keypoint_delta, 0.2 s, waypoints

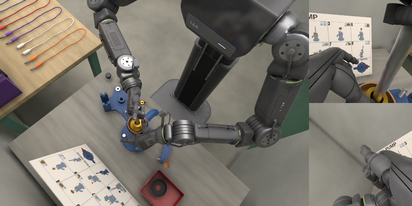R 48 587 197, 82 -2 -58, -58 -2 -82, 0, tips 46 84 66, 19 38 45, 4 38 44, -10 36 40, -24 32 46. L -14 744 191, -54 67 52, 69 -1 73, 67, tips 13 17 101, 12 -89 104, 5 -36 62, -8 -34 56, -18 -33 50. Base. Camera 962, 9 92 38, 100 -9 0

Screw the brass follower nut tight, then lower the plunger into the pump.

R500498502501504499500505499t500500500i500504501m500504500r500502498l500500498 L499500488489500489509499510t500491503i500500500m500500500l500500500 B500500500
